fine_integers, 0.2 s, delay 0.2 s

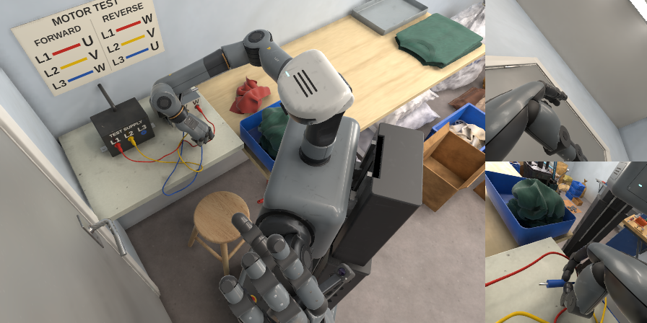R 439 -212 42, 6 -16 -99, -98 19 -9, 0, tips 15 37 107, 24 51 109, 6 45 64, -14 43 57. L 92 333 683, 72 -38 58, 36 -52 -78, 96, tips 17 13 122, 29 -106 123, 6 -107 125, -18 -107 121. Base. Camera 61 448 986, 18 -53 -83, -95 -31 -1
43903,-21210,4224,19450,-23857,2499,0,1488,3700,10723,2428,5108,10920,560,4476,6436,-1351,4252,5736,9221,33305,68286,-7541,9142,-21318,9600,1691,1263,12197,2906,-10599,12348,560,-10690,12459,-1799,-10704,12098,0,0,0

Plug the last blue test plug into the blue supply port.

47138,-15487,7566,24852,-22998,3667,0,1779,4029,10566,2377,4635,10629,560,4391,6870,-1351,4144,6089,9221,33334,68276,-7549,9166,-21304,9600,1683,1261,12197,2905,-10594,12350,560,-10685,12460,-1800,-10705,12098,-2,0,-2
